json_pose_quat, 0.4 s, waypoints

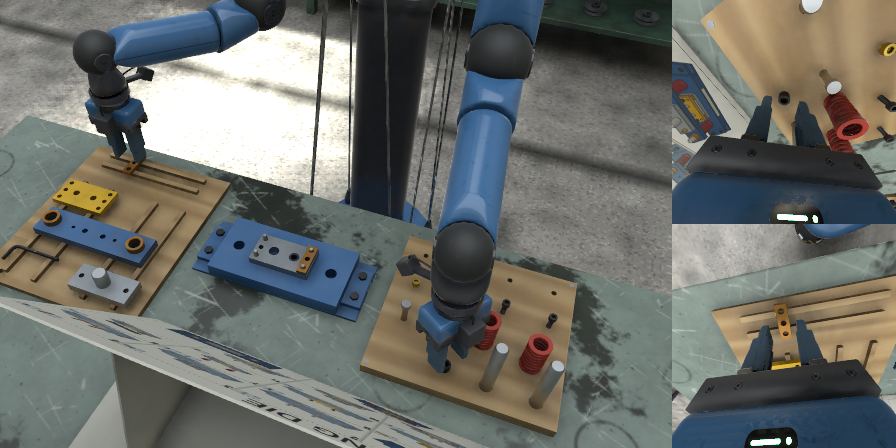R 337 -449 41, 0 0 -100, 14 99 0, 35. L 644 211 42, 7 7 -100, -71 70 0, 35. Base. Camera 1111 138 842, -64 -14 -75, -22 98 1
{"right": {"position": [0.337, -0.449, 0.041], "rotation": [0.001, 0.070, 0.998, 0.000], "gripper": 0.035}, "left": {"position": [0.644, 0.211, 0.042], "rotation": [0.046, -0.384, 0.922, 0.018], "gripper": 0.035}, "base": [0.000, 0.000, 0.000]}

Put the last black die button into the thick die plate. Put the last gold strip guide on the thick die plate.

{"right": {"position": [0.335, -0.449, 0.016], "rotation": [0.001, 0.065, 0.998, 0.000]}, "left": {"position": [0.643, 0.211, 0.022]}}
